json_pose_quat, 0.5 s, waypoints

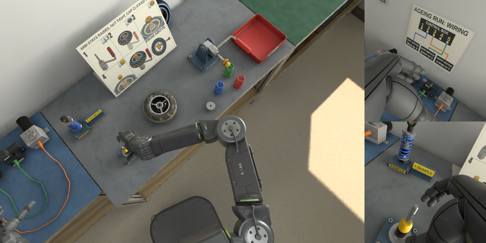R 527 70 138, -6 30 -95, 98 22 0, 55, tips 12 6 104, 20 73 105, 6 73 105, -8 34 55, -18 34 48. L 415 370 418, 79 -29 -54, -32 -95 5, 81, tips 13 10 103, 18 -89 104, 3 -89 105, -11 -90 102, -24 -88 86. Base. Camera 247 -73 1125, 27 -11 -96, -41 -91 -1
{"right": {"position": [0.527, 0.070, 0.138], "rotation": [0.121, -0.616, -0.772, -0.098], "gripper": 0.055, "thumb": [0.012, 0.006, 0.104], "index": [0.020, 0.073, 0.105], "middle": [0.006, 0.073, 0.105], "ring": [-0.008, 0.034, 0.055], "little": [-0.018, 0.034, 0.048]}, "left": {"position": [0.415, 0.370, 0.418], "rotation": [0.097, 0.869, -0.129, 0.467], "gripper": 0.081, "thumb": [0.013, 0.010, 0.103], "index": [0.018, -0.089, 0.104], "middle": [0.003, -0.089, 0.105], "ring": [-0.011, -0.090, 0.102], "little": [-0.024, -0.088, 0.086]}, "base": [0.000, 0.000, 0.000]}

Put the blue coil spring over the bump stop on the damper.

{"right": {"position": [0.538, -0.027, 0.181], "rotation": [0.114, -0.692, -0.701, -0.132], "gripper": 0.056, "thumb": [0.012, 0.005, 0.104], "index": [0.020, 0.074, 0.105], "middle": [0.005, 0.074, 0.105], "ring": [-0.008, 0.034, 0.054], "little": [-0.017, 0.033, 0.050]}, "left": {"position": [0.414, 0.370, 0.418], "rotation": [0.096, 0.869, -0.130, 0.467]}, "base": [0.000, -0.001, 0.000]}
